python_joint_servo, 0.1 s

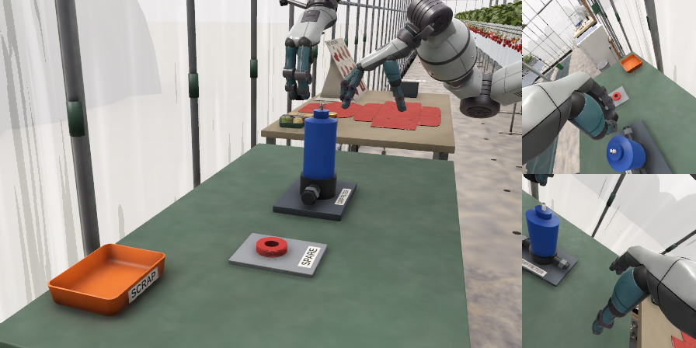R joints 83 45 -37 128 45 -104 53, 670 -181 954, 0 0 -100, 100 0 0, 119, tips 21 -14 152, 30 130 154, 6 130 155. L joints 152 18 -122 85 100 -104 144, 794 113 1025, -1 1 -100, -2 -100 -1, 21, tips 23 -36 153, 34 -79 155, 8 -76 154. Torso joints 344. Base. Camera 556 1124 1171, 29 -91 -31, -95 -31 1
right.servo_j([1.445, 0.780, -0.645, 2.238, 0.778, -1.816, 0.920])
right.gripper.move(0.119)
right.move_thumb(0.021, -0.014, 0.152)
right.move_index(0.030, 0.130, 0.154)
right.move_middle(0.006, 0.130, 0.155)
left.servo_j([2.660, 0.308, -2.124, 1.492, 1.739, -1.818, 2.516])
left.gripper.move(0.021)
left.move_thumb(0.023, -0.036, 0.153)
left.move_index(0.034, -0.079, 0.155)
left.move_middle(0.008, -0.076, 0.154)
torso.move(0.344)
base.move(0.000, 0.000, 0.000)

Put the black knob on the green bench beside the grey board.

right.servo_j([1.445, 0.780, -0.646, 2.238, 0.777, -1.816, 0.920])
left.servo_j([2.661, 0.363, -2.147, 1.557, 1.629, -1.716, 2.383])
left.gripper.move(0.007)
left.move_thumb(0.024, -0.063, 0.144)
left.move_index(0.032, -0.064, 0.150)
left.move_middle(0.008, -0.066, 0.150)
